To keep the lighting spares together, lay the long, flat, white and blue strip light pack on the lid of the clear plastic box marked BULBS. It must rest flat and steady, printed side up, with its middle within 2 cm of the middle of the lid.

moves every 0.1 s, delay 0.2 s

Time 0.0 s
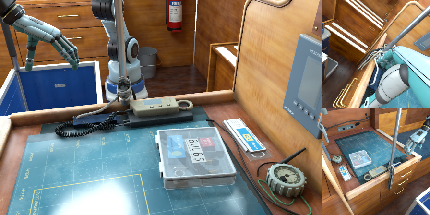C530 R419589471500600500598500521114t518487647i525624648m505625649r485625645l467623622e434518558

hold
Rm500498500
Ri497500500m500477498r500488501l500497501
Ri495500500m500448482r500451492l502474508
Ri494500499m502436454r502430465l507437495
Rm503455450r503442437l509429462
Ri498502499m502482465r503474445l506455446
Rm501496486l501488458
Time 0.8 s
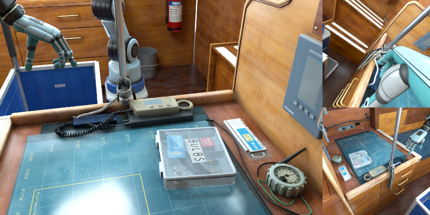C530 R419589471500600500598500521083t518487647i519620649m506556607r487552608l473558616e434518558

Rm500498492l500500484
Ri499500500m500500494r500500498l500501493
R504500503t500503501i500496500m500500496l501501496
R510501508t500507501i500493500
R521502517t500510501i500491500
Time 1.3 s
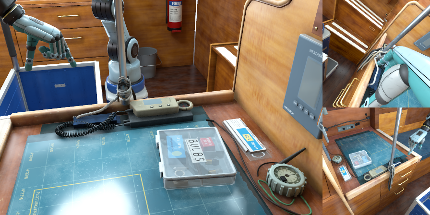C530 R419590471500600500598500521078t518489647i518617649m507552588r488548579l475546571e434518558

R532503526t500511500i500490500
R543503535t500510500i500490500
R551504541500501500500t500510500i500495500
R556505545t500505500i500496500
R559506546500502500500t500504500
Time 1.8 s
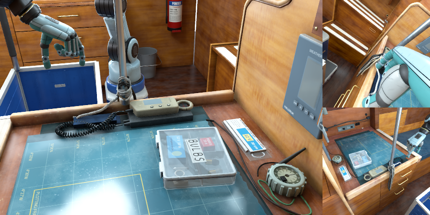C530 R432591481500600500598500521056t518504648i518604649m507552588r488548579l475546571e441512570

R562505545500502499500t499500500i500499500
R563505543500502499500t500506500i500493500m500500499r500500499l500500499
R565505540t500501500i500499500m500500501r500500501l501500500
R566505537500502499500t500502500i500497500m500500501r500500501l501500500
R568505534i500503500l500500501
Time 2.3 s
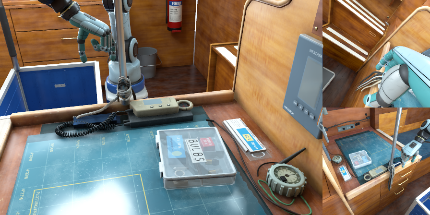C530 R456593498499600500598501519048t518510648i518599649m507552588r488548578l475546571e452506590

R569506532500502499500
R571506528500502499500
R572506524
R573505517500502499500l500500499
R575505512
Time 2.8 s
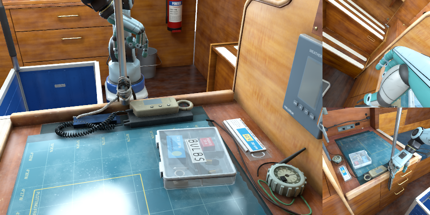C530 R486596511499600500599501516049t518510648i518602649m507552589r488548579l474546572e456505604

R575505503
R575506495
R572506482
R569507470
R563507458500499498500
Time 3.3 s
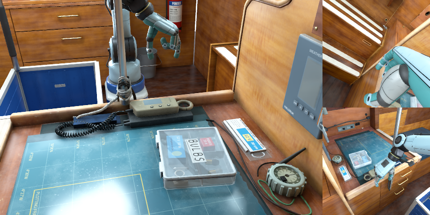C530 R515598510498600500599502515049t518510648i518602649m507552589r488548579l474546571e459505602

R557507449
R550507442500498498500
R546507437
R543507435499498499500
R542506434499498499500
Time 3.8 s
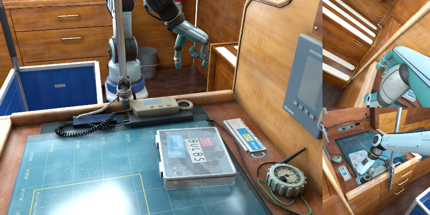C530 R534601493499600501598501517049t518510648i518602649m507552589r488548579l474546571e468509579

R541507434499498499500
R541509433499498499500
R540515434499498499500
R539520436499498499500
R537529440500498499500
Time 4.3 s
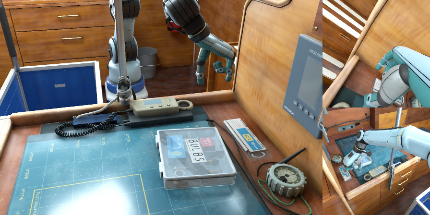C530 R551603467499600500598500520049t518510648i518602649m507552589r488548579l474546571e481521554

R535537443500498500500
R530544449
R525546457499499500500
R519541467
R513533477
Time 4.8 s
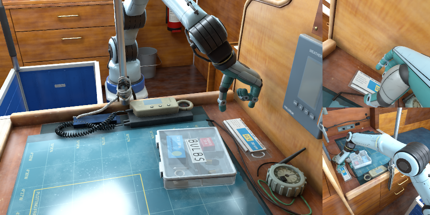C530 R565619444499600501597501523049t518510648i518602649m507552589r488548579l474546571e492540532

R508522485499500499500
hold
hold
hold
hold
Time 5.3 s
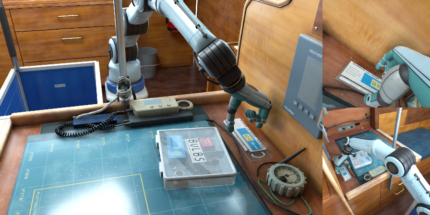C530 R568626439500600500597500523049t518510648i518602649m507552589r488548579l474546571e495548525

hold
R500505500
R500510500
R500514500
R500513500t500501500i500499500
R502509500t500505500i500495500
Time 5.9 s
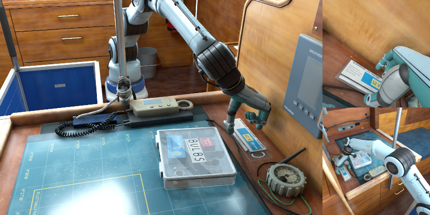C530 R568629439500600500597500523049t518510648i518602649m507552589r488548579l474546571e495548525

R504505501
R505502501t500504500i500495500
R505501502i500498500m500500499r500500499
R505501502t500507499i500493499m500500497r500500498l501500499
R505501502t501514499i501487499m500500496r500500496l501501497
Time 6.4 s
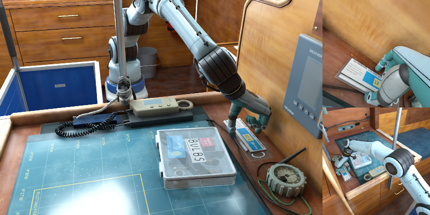C530 R569631440500600500597500523041t518514648i518595649m507552588r488548579l474546571e496549524

R504503501t501515498i501486498m500500496
R502505501t500497500i499505500m500500502r500500502l500500502
R501506500t500496500i499507500r500500503l500500502
Rt500501500i500500501l500499502
Rt501509500i501490500m500500499r500501499l500500499
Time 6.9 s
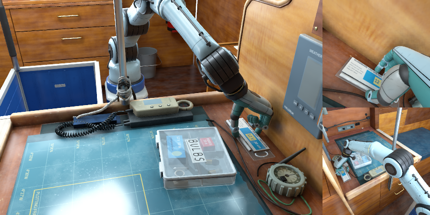C530 R570632440500600500597500523039t518516648i518595649m507552588r488548578l475547570e497549524

Rt501510499i501488499m500500496r500500497l500500497
Rt500510499r500500496l501501497
Rt500510499i501488499m500500496r500500496l501501497
Rt500511499i501487499m500500496r500500497l501501497
Rt501512498i502486498m500500496r500500497
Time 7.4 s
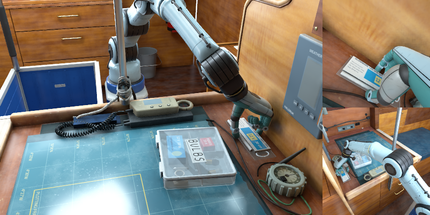C530 R570632440500600500597500523035t518519648i518592649m507552584r488548575l475547567e497550524

Rt501514498i502485497m500500496r500500497l500501497
Rt501515498i502483497m500500497r500501497
Rt501516498m500501497r500501497l500501498
Rt501517498i501482498m500501497l500501498
R499497500r499501498l500501498
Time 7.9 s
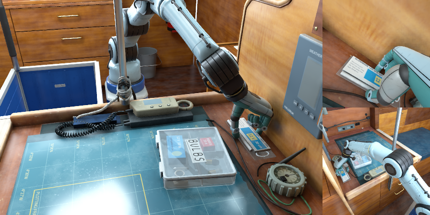C530 R570632440500600500597500523035t518519648i518592649m507552578r489549570l475549563e497550524

R500489500
R500476500
R500459500i502483497m500501499r500502498
R496453498500504500500
R490457494500511500500
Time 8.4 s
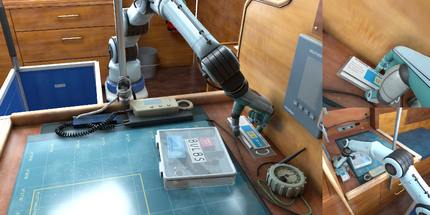C530 R570627440500600500597500523035t518519648i517591649m507553575r488550568l474550561e496548525

R483469490500518500500
R479482487500523500500
R478491486500525500500
R477496485500526500500
R477497485499526500500
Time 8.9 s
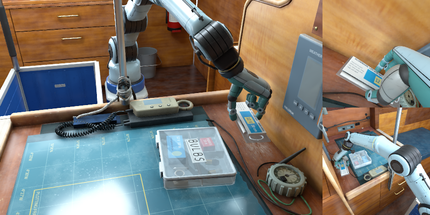C530 R564615436500600500600500501036t518519648i518591649m507554575r488551567l474550561e491541530

R477497485499526500500
R477497485499525500500
R476498485499525500500
R477497485499526500500
R477498485499526501500
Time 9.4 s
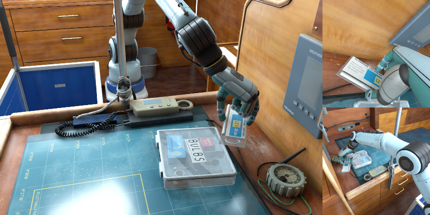C530 R554614430500600500593500463036t518519648i518591649m507554575r488551567l474550561e486535535

R477497485500526501500
R477498485500526501500
R477498485499526500500
R477498485499526500500
R477499485499526500500
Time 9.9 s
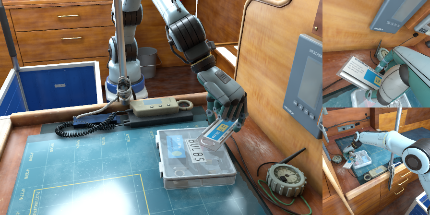C530 R546613424500600501576500435036t518519648i518591649m507554575r488551567l474550561e483531539

R477500485500526501500
R477500485499526501500
R477501485499525501500
R477502485499525501500
R477502485500526501500
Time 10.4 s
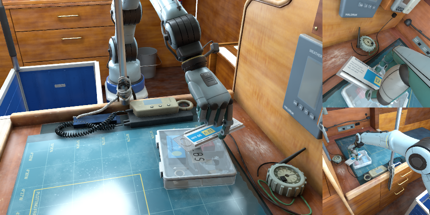C530 R537613418500600500548500412036t518519648i518591649m507554575r488551567l474550561e482529541

R478502485500525501500
R479503486500523501500
R483506489499519501500
R487511492499514501500
R492512495500509501500
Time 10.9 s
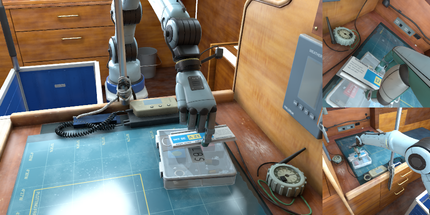C530 R528615412501600500515500401036t518519648i518591649m507554575r488551567l474550561e482530540

R496509498
hold
R500501500
hold
hold
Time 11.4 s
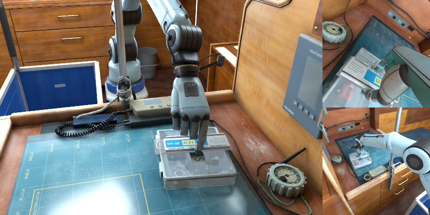C530 R527618411500600500510500400036t518519648i518591649m507554575r488551567l474550561e483531539

R500503500499500500500
R500507500
R500509501
R500508500
R500505500
hold
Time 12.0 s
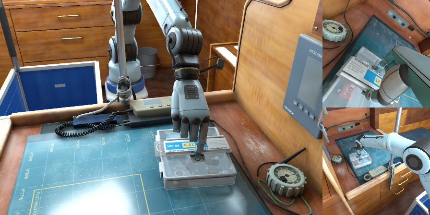C530 R527620411500600500510500400036t518519648i518591649m507554575r488551567l474550561e483532539

hold
hold
Rt500509499i501492499
Rt500499500i500499500
Ri500501500
R499500500
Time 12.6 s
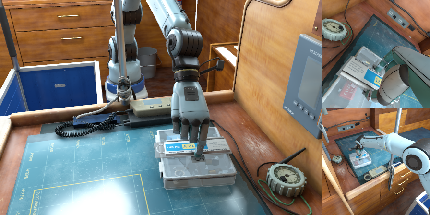C530 R527621411500600500510500400038t518517648i518592649m507554575r488551567l474550561e483532539

R499494500t500499500i500501500
R499486501
R500473501t500495500i500505500m500500501r500500501
R499461503t500493500i500508500m500499506r500500504l500500503
R496453511t500491500i500510500m500499507r500498504l501498506
R493449521t500491500i500509500m500500507r500497508l500498504
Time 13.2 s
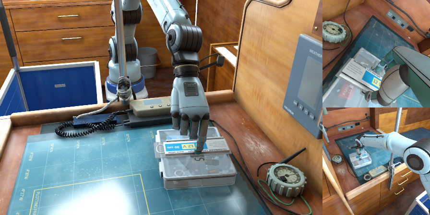C530 R526614411500600500510500400045t518513648i518598649m507553577r488551568l474550562e482530540

R490452527t500494500m500500507r500499505l501498506
R490458528m500499506r500501504
R492468523r500500502l501499503
R494478518m500499502r500500502l500500502
R497487511r500499502l500500501
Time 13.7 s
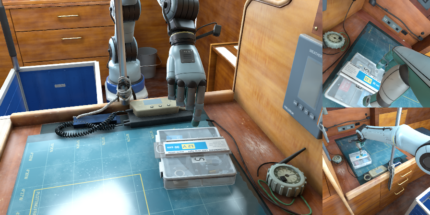C530 R523596421500600499510499400057t518504648i518607649m507552588r488549576l475547570e478522551

Rl500500501
Rr500499501
hold
hold
hold
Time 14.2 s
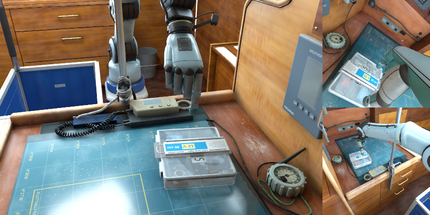C530 R523593423500600500510500400057t518504648i518607649m507552588r488548578l474547571e478520554

hold
hold
hold
hold
hold
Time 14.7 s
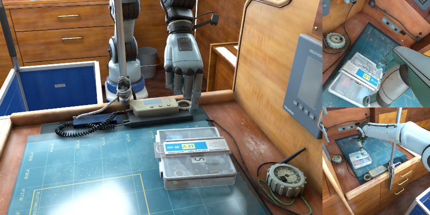C530 R523593423500600500510500400057t518504648i518607649m507552588r488548578l474547571e478520554

hold
hold
hold
hold
hold
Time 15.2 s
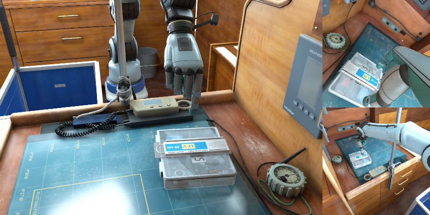C530 R523593423500600500510500400057t518504648i518607649m507552588r488548578l474547571e478520554

done
